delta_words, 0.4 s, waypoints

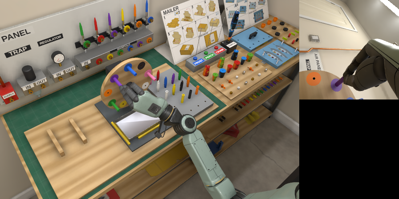R -75 672 656, -67 -5 74, -51 -70 -50, 0, tips 17 50 148, 24 61 150, 8 54 76, -13 51 69. Base. Camera 1732, 2 74 67, 100 -3 0

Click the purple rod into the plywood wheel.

R right 6 near 8 tipaway 0t503507498i500493498m500500500r500501499 B500500500
